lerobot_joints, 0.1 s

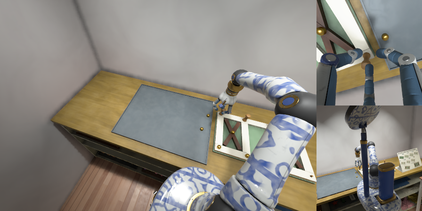R joints 25 52 37 79 -33 61 -17, 614 -28 119, 0 0 -100, 82 58 0, 30, tips 0 -23 146, 20 12 146, -20 12 146. Torso joints 577. Base. Camera 12 176 776, 60 21 -78, 33 -94 0
{"j1.pos": 25.1, "j2.pos": 51.9, "j3.pos": 37.4, "j4.pos": 78.5, "j5.pos": -33.3, "j6.pos": 60.6, "j7.pos": -17.3, "grip.pos": 21, "thumb_x.pos": 0.0, "thumb_y.pos": -22.9, "thumb_z.pos": 146.4, "index_x.pos": 19.8, "index_y.pos": 11.8, "index_z.pos": 146.3, "middle_x.pos": -20.1, "middle_y.pos": 11.8, "middle_z.pos": 146.5, "t1.pos": 576.9, "forward.pos": 0.0, "left.pos": 0.0, "turn_left.pos": 0.0}

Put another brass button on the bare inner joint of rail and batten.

{"j1.pos": 20.3, "j2.pos": 55.1, "j3.pos": 36.6, "j4.pos": 76.9, "j5.pos": -34.4, "j6.pos": 58.9, "j7.pos": -8.9, "grip.pos": 21, "thumb_x.pos": 0.0, "thumb_y.pos": -22.8, "thumb_z.pos": 146.4, "index_x.pos": 19.5, "index_y.pos": 11.7, "index_z.pos": 146.3, "middle_x.pos": -19.7, "middle_y.pos": 11.3, "middle_z.pos": 146.7, "t1.pos": 576.4, "forward.pos": 0.0, "left.pos": -0.1, "turn_left.pos": 0.0}
